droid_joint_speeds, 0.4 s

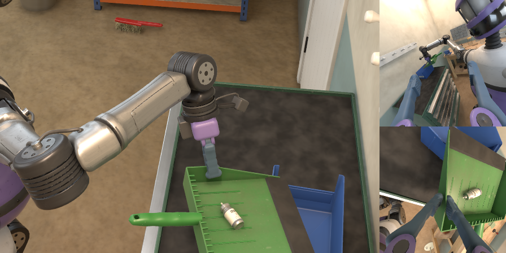R joints 20 118 -11 108 -82 97 38, 328 -587 198, -3 -36 -93, -48 -81 33, 3. L joints 70 25 -15 101 -46 83 -30, 362 112 409, -40 -92 -7, -91 40 -13, 100. Torso joints 243. Camera -243 -1206 1106, 46 56 -69, 78 -62 2

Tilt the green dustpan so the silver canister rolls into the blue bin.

[-0.46, 0.22, 0.19, -0.46, 0.36, 0.13, -0.28, 1.00, 0.00, 0.00, 0.00, 0.00, 0.00, 0.00, 0.00, 0.00, -0.001]
